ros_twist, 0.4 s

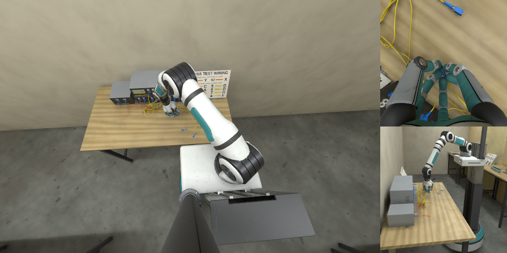R 528 266 54, -11 -29 -95, 34 89 -31, 16, tips 0 -21 146, 10 -3 148, 9 10 132, -9 10 132, -10 -3 148. Base. Camera 3 185 950, 41 -3 -91, -8 -100 0

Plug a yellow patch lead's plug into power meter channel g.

twist: {linear: {x: 0.000, y: 0.000, z: 0.000}, angular: {x: 0.00, y: 0.00, z: 0.00}}
gripper: {position: 0.016}
thumb: {thumb_x: 0.000, thumb_y: -0.005, thumb_z: -0.002}
index: {index_x: -0.008, index_y: 0.002, index_z: -0.004}
middle: {middle_x: 0.000, middle_y: 0.000, middle_z: 0.000}
ring: {ring_x: 0.000, ring_y: 0.000, ring_z: 0.000}
little: {little_x: -0.004, little_y: -0.001, little_z: -0.002}
cmd_vel: {linear: {x: 0.000, y: 0.000}, angular: {z: 0.000}}
